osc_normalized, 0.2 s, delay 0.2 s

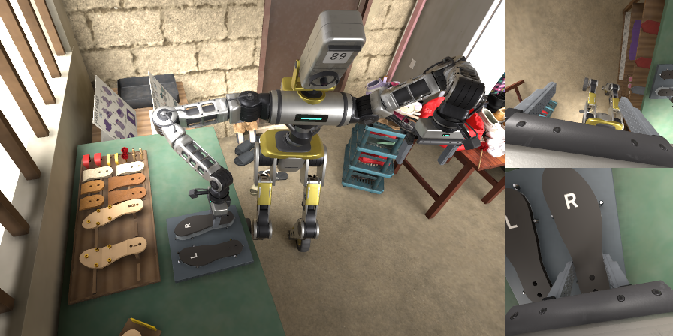R 336 -344 831, 4 -13 -99, -96 -26 0, 50. L 412 231 1230, 0 0 -100, 0 -100 0, 110. Base. Camera 983 -289 1787, -69 7 -72, 4 100 6

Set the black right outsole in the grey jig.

[-0.003, 0.008, -0.049, 0.000, 0.000, 0.000, 0.19, 0.000, 0.000, 0.000, 0.000, 0.000, 0.000, -1.00, 0.000, 0.000, 0.000]
